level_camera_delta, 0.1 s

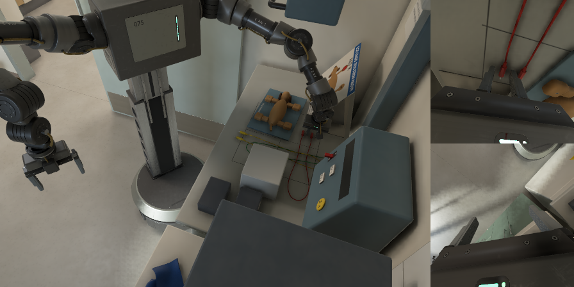R -461 744 517, 0 100 0, 86 0 52, 110. L 464 1018 961, 9 96 25, -94 0 34, 32. Base. Camera 1873, 0 75 66, 100 -1 0

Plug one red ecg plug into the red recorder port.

R499500500 L500505500500500500500 B500500500
